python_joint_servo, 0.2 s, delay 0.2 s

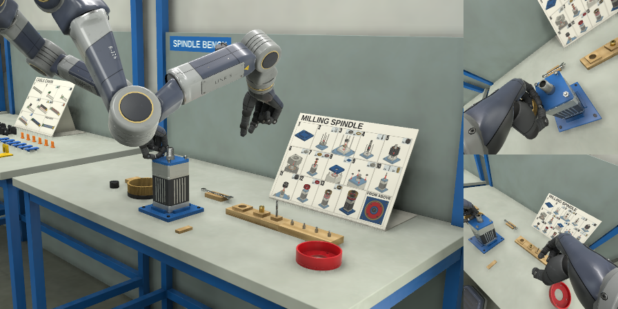R joints 77 40 -55 88 68 -84 -21, 465 -349 1153, -8 33 -94, 96 26 1, 12, tips 15 28 125, 15 66 125, 6 44 74, -10 40 66, -21 39 60. L joints 22 55 -109 86 15 -72 96, 479 35 1008, 0 0 -100, -99 -14 0, 1, tips 19 -35 106, 19 -57 107, 6 -45 64, -10 -43 57, -22 -41 51. Torso joints 842. Base. Camera -478 -1222 1382, 70 68 -22, 70 -71 1
right.servo_j([1.348, 0.699, -0.967, 1.536, 1.182, -1.469, -0.359])
right.gripper.move(0.012)
right.move_thumb(0.015, 0.028, 0.125)
right.move_index(0.015, 0.066, 0.125)
right.move_middle(0.006, 0.044, 0.074)
right.move_ring(-0.010, 0.040, 0.066)
right.move_little(-0.021, 0.039, 0.060)
left.servo_j([0.381, 0.959, -1.896, 1.494, 0.265, -1.250, 1.676])
left.gripper.move(0.001)
left.move_thumb(0.019, -0.035, 0.106)
left.move_index(0.019, -0.057, 0.107)
left.move_middle(0.006, -0.045, 0.064)
left.move_ring(-0.010, -0.043, 0.057)
left.move_little(-0.022, -0.041, 0.051)
torso.move(0.842)
base.move(0.000, 0.000, 0.000)

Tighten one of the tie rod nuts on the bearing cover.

right.gripper.move(0.011)
right.move_middle(0.006, 0.044, 0.075)
right.move_little(-0.021, 0.039, 0.059)
left.servo_j([0.380, 0.957, -1.902, 1.491, 0.266, -1.242, 1.671])
left.gripper.move(0.011)
left.move_thumb(0.018, -0.028, 0.107)
left.move_index(0.018, -0.065, 0.108)
left.move_middle(0.006, -0.044, 0.069)
left.move_ring(-0.010, -0.041, 0.059)
left.move_little(-0.022, -0.040, 0.055)
